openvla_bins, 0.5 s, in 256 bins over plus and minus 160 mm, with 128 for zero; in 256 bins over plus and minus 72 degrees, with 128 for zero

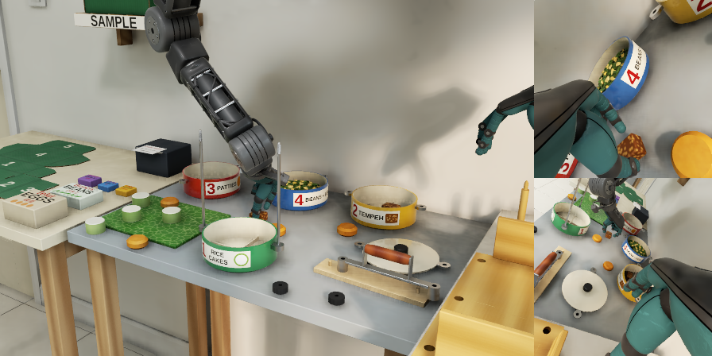R 430 -41 1012, 0 95 33, -72 -22 66, 96, tips 15 -12 123, 21 106 124, 4 106 125, -13 107 122. L -12 71 1333, -21 84 50, -45 37 -81, 23, tips 15 -21 125, 15 -73 125, 6 -43 74, -10 -40 66. Base. Camera 1294, 0 -95 -33

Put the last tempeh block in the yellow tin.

128 128 128 128 128 128 255 128 128 128 128 128 128 128 128 128 128 128 128 128 134 130 128 128 128 43 128 122 128 128 132 127 128 128 128 128 128 128 128 128 128
